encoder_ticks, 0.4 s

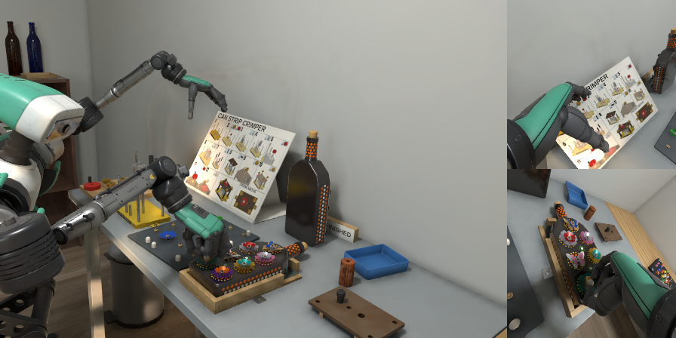R joints 148 70 -111 124 70 -89 81, 548 -286 68, 1 0 -100, 86 -50 1, 7, tips 17 31 107, 18 62 108, 7 43 70, -10 41 63, -21 40 56. L joints 141 55 -81 80 92 -75 35, 666 265 296, 20 -31 -93, -98 -4 -19, 96, tips 15 12 123, 21 -106 124, 4 -106 125, -13 -107 122, -28 -104 102. Torso joints 75. Base. Camera 354 -1146 555, 31 90 -30, 95 -31 4
3735,2844,783,3454,2845,1041,2971,7,17,31,107,18,62,108,7,43,70,-10,41,63,-21,40,56,3655,2676,1127,2960,3090,1198,2451,96,15,12,123,21,-106,124,4,-106,125,-13,-107,122,-28,-104,102,75,0,0,2048

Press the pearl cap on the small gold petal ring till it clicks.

3740,2844,790,3449,2853,1034,2964,5,17,32,107,18,62,108,7,43,74,-10,40,66,-21,40,58,3655,2676,1127,2960,3090,1198,2451,96,15,12,123,21,-106,124,4,-106,125,-13,-107,122,-28,-104,102,75,0,0,2048
